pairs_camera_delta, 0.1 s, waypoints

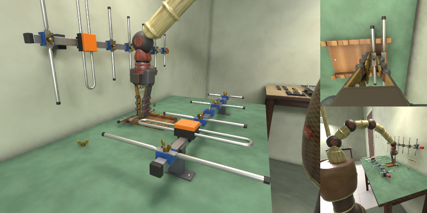R -78 24 736, -5 96 28, -87 -18 47, 18. Base. Camera 246, 0 -97 -26

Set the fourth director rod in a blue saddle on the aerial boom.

position x=+0 y=+0 z=+0 rotation rx=-0.1 ry=+0.7 rz=+0.4 grip=-9 | base forward=+1 left=+1 turn_left=+0.0
